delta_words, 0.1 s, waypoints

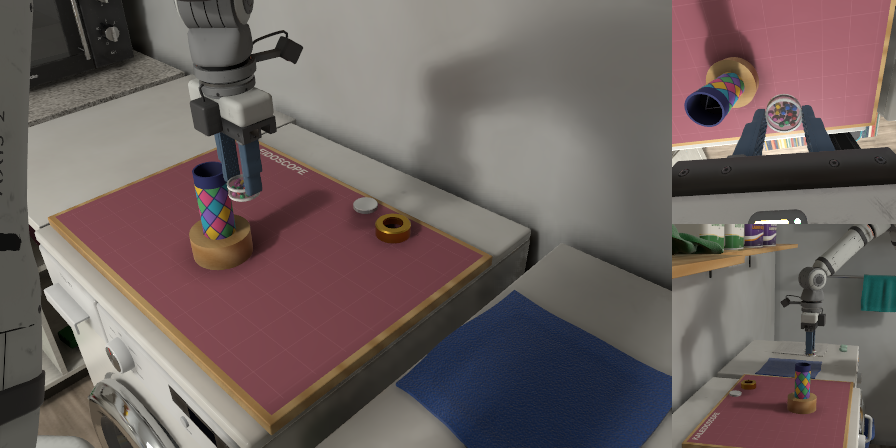R -133 385 673, 1 100 0, 67 -1 -75, 38. Base. Camera 574, -2 56 83, 100 4 0

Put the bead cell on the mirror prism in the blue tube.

R left 28 up 12 away 36 tipleft 1 close 5 B500500500
